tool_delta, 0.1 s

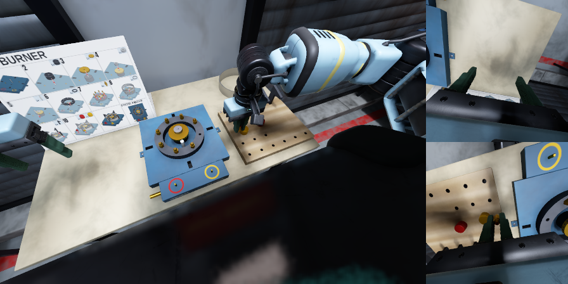R 89 383 298, 0 100 -1, -93 0 -37, 13. L -415 317 150, 0 100 0, -93 0 -37, 87. Base. Head -22 58. Camera 454, 0 85 53, 100 0 0

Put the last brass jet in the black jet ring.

R478552500500500500487 L500500500 B500500500 E500500
